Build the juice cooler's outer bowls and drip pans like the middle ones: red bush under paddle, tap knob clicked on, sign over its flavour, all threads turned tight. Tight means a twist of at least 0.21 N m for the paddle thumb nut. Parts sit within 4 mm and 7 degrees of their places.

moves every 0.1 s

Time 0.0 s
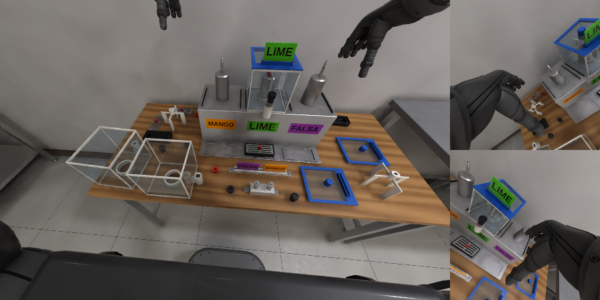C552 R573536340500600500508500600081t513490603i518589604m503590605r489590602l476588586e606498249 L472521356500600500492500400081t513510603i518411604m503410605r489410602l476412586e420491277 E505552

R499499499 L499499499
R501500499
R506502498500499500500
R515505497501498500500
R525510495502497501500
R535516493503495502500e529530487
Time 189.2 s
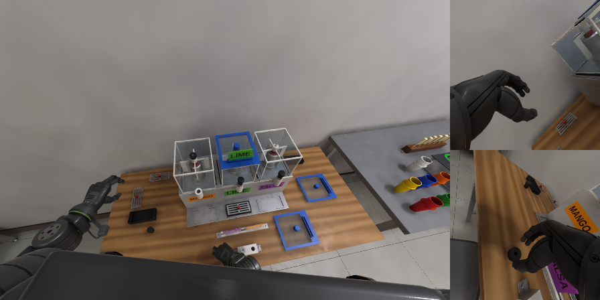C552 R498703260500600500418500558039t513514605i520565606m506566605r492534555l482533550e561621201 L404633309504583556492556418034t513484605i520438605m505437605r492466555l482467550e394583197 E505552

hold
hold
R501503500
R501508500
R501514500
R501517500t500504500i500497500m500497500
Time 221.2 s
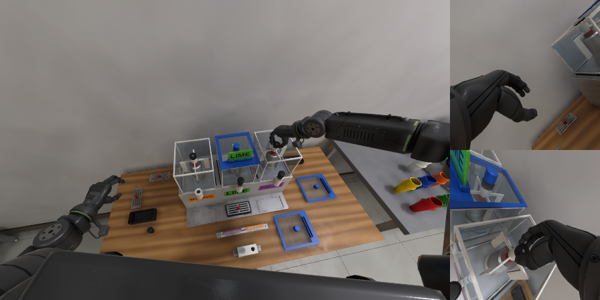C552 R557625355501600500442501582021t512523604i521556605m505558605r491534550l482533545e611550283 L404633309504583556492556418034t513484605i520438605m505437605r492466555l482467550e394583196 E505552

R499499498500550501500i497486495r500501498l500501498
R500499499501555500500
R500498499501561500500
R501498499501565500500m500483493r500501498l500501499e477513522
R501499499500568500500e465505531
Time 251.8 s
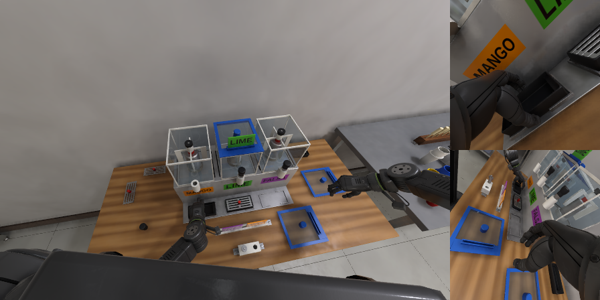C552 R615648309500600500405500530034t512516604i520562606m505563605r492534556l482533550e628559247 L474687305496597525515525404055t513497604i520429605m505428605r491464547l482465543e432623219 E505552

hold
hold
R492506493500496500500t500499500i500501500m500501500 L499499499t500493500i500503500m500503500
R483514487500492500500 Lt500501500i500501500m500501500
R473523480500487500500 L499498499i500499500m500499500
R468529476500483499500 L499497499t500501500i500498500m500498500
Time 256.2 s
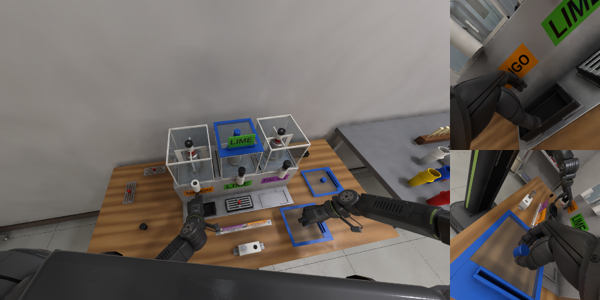C552 R589675289500600500401500489019t512522605i520553606m505555605r492535548l482535543e623573254 L473676305496597524515525404065t513500604i520422605m505422605r492467556l482467550e429622217 E505552

R497440504499514501500e517463472
R497434504499516502500m500493497r499501499e515464467
R495431505499517502500
R495430506500517502500
R495431508500517502500
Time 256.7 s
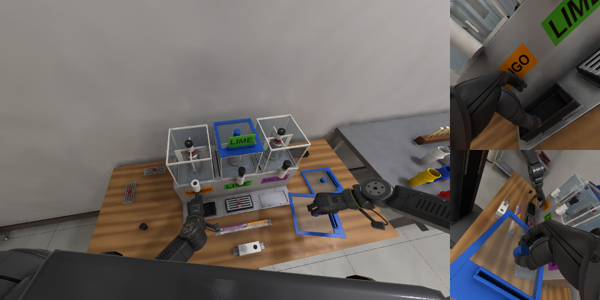C552 R588646292498600500401498513019t512522605i520553606m505555605r491536547l482535543e630558239 L473676305496597524515525404065t513500604i520422605m505422605r492467556l482467550e429622217 E505552

R495431509499518502500
R494431511499518502500
R493431512499517501500
R492432513500517501500
R491433515500517501500
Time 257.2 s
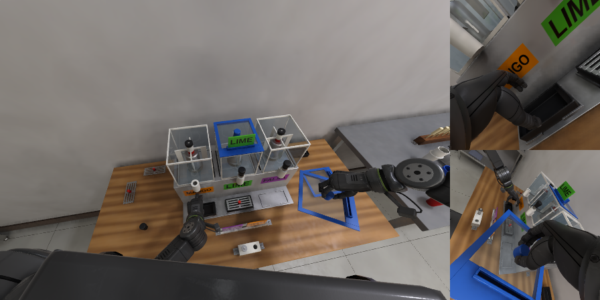C552 R585616297497600500408497538019t512522605i520553606m505555605r491536547l482535543e630553224 L473676306496597524515525404065t513500604i520422605m505422605r492467556l482467550e429622217 E505552

R489436518500517502500
R488439520500517502500
R486448524500518502500t502516495
R485457528500519502500
R482470533501521502500
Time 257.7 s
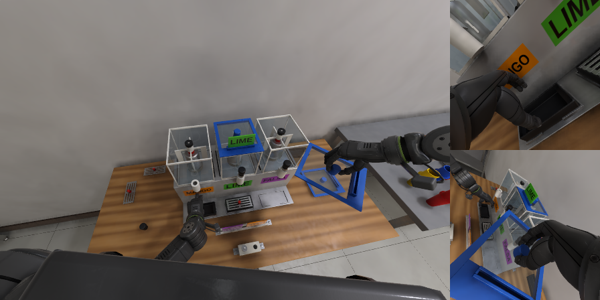C552 R580593308495600501421495562019t512522604i520553606m505555605r491536547l482535543e631551226 L473676306496597524515525404065t513500604i520422605m505422605r492467556l482467550e429622217 E505552

R479480537501522502500
R476488542501523502500
R474492546501523502500e496496546 Le500500501
R472494550502523502500
R471494553502523501500
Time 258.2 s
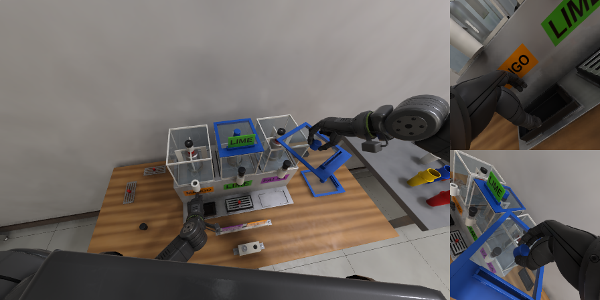C552 R570589327493600504447493584019t512523604i520553606m505555605r491536547l482535543e630550243 L474676305496597524515525404065t513500604i520422605m505422605r492467556l482467550e429622217 E505552

R469494555502523501500
R469494556502523501500
R471497552502521501500
R474500546502519501500
R479506536502515500500e478498538
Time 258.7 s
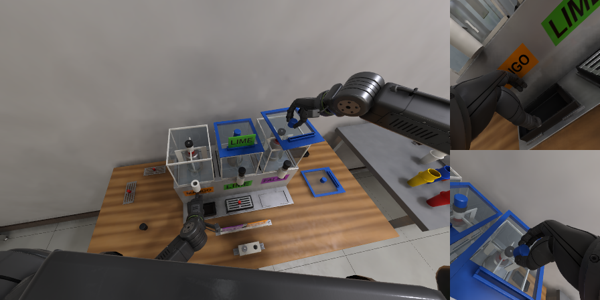C552 R558587350493599508476491597019t512523604i520553606m505555605r491536547l482535543e621548268 L474676305496597524515525404065t513500604i520422605m505422605r492467556l482467550e429622217 E505552

R485510526502511500500
R491513515
R496513506501503500500
hold
R500505499
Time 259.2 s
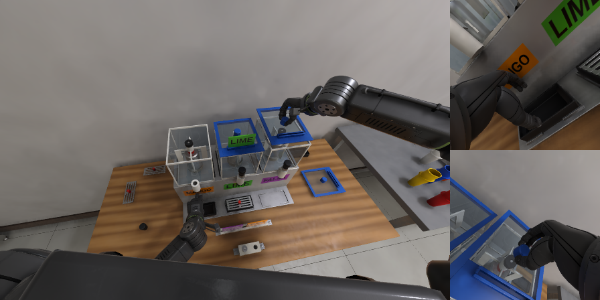C552 R555592356493599510483489598019t512523604i520553606m505555605r491536547l482535543e616548275 L474675305496597524515525404065t513500604i520422605m505422605r492467556l482467550e429622217 E505552

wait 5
R499498498
hold
hold
hold
R498499499500501500500
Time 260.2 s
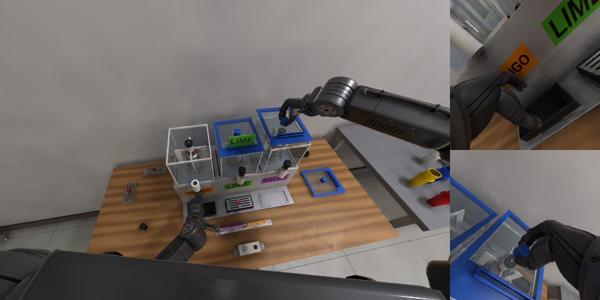C552 R555592356494599510483489598019t512523604i520553606m505555605r491536547l482535543e616549275 L474675305496597524515525404065t513500604i520422605m505422605r492467556l482467550e429622217 E505552

R497500499501501500500
R497502498501501500500
R498503498
R499505498
R499507499
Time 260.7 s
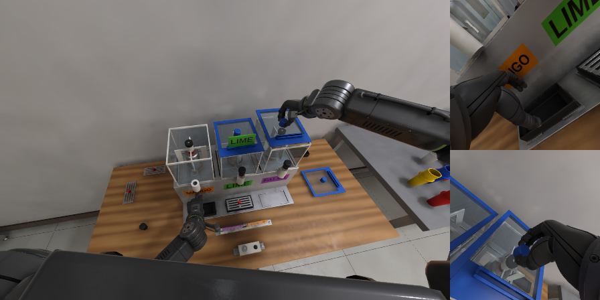C552 R555594356494599511484488598019t512523604i520553606m505555605r491536547l482535543e616549276 L474675305496597524515525404065t513500604i520422605m505422605r492467556l482467550e429622217 E505552

R500506497
R500503495
R500500493
R501498493
R502498495
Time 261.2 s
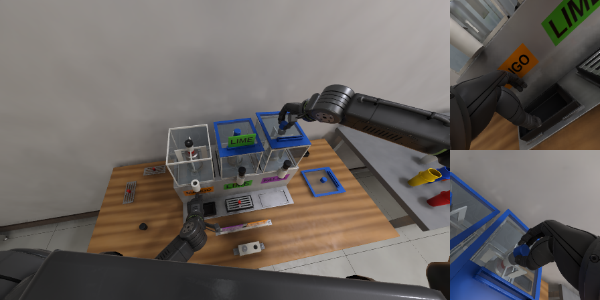C552 R555595354494599511484488598019t512523604i520553606m505555605r491536547l482535543e617550274 L474675305496597524515525404065t513500604i520422605m505422605r492467556l482467550e429622217 E505552

R503499498
R504500499499500499500t503515496m499492497
R504502500499500498500
R501504501497501496500
R498506501496501495500
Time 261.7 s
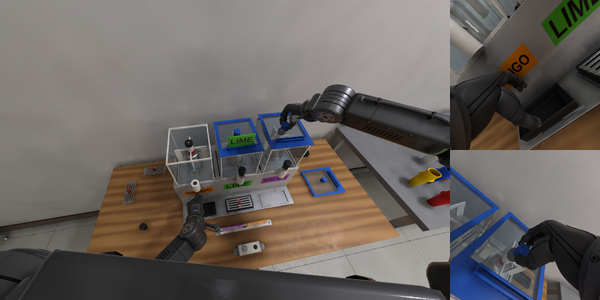C552 R557597354496600508485491598019t513523604i520553606m505555605r491536547l482535543e617550274 L474675305496597524515525404065t513500604i520422605m505422605r492467556l482467550e429622217 E505552

R497506502494500495500
R497505502494500497500
R498504502
R498505503497500499500
hold
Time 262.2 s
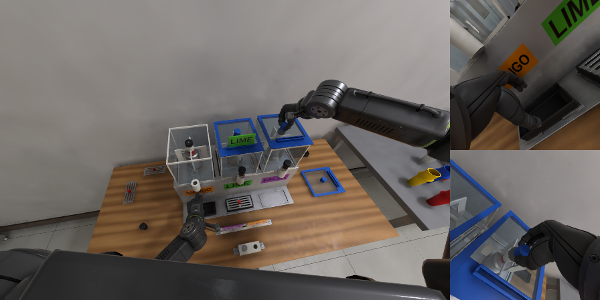C552 R556598356500600502484498599018t513522604i520552605m504554605r491536547l482535543e614550279 L474675306496597524515525404065t513500604i520422605m505422605r492467556l482467550e429622218 E505552

hold
R499504501
Rt501516495i499494498m500495498
hold
R500502500
R500494500
R499485500501500501500
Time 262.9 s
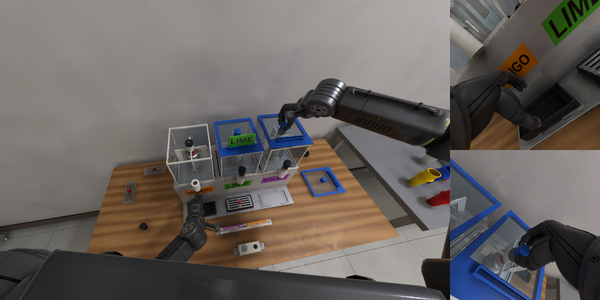C552 R556597356501600501484499599018t513522604i520552605m504554605r491536547l482535543e614549279 L474675306496597524515525404065t513500604i520422605m505422605r492467556l482467550e429622217 E505552

R497480500505500504500
R494480498510500507500
R495487496509500506500
R497493497
hold
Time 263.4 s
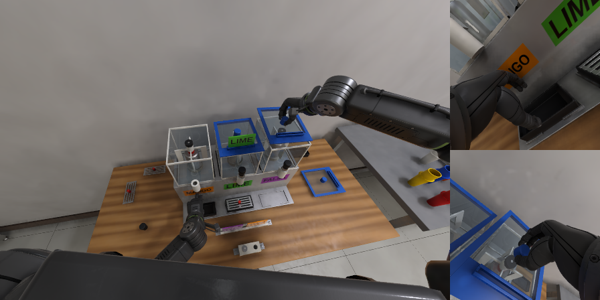C552 R555591356494599510485489598018t513523604i520552605m504555605r491536547l482535543e616549276 L474675305496597524515525404065t513500604i520422605m505422605r492467556l482467550e429622217 E505552

hold
hold
R499502499501498500500t500515496i499493498
R499505498502497499500
R499506498
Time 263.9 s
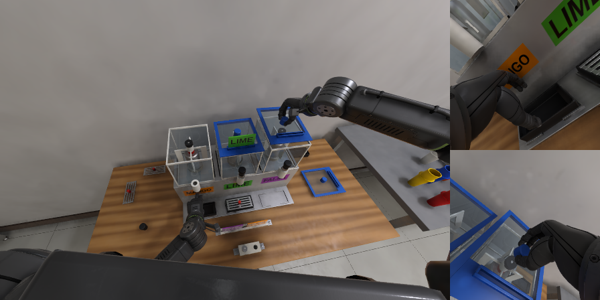C552 R555592356494599511483488598018t512523604i521552605m504555605r491536547l482535543e616550275 L474675305496597524515525404065t513500604i520422605m505422605r492467556l482467550e429622217 E505552

R499506498e500499500
R500506499
R499506499
R500505497
R500502495
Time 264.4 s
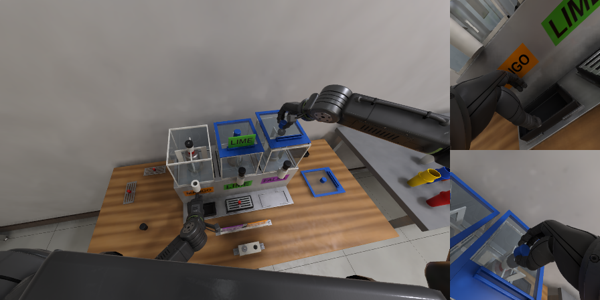C552 R555596355494599512482487598018t512523604i521552605m504555605r491536547l482535543e616551275 L474676305496597524515525404065t513500604i520422605m505422605r492467556l482467550e429622217 E505552

R501500493
R501499493
R502499495
R503499498
R504501499500500499500i498492497m501492497
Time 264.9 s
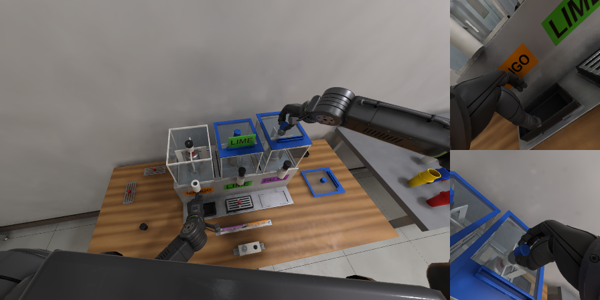C552 R556596354494599512482487598018t512524604i521553606m504556605r491536547l482535543e618551274 L474676305496597524515525404065t513500604i520422605m505422605r492467556l482467550e429622217 E505552

R504502500499500497500
R501504500498500496500
R499505500496500495500
R497506501494500496500
R497506501494500497500
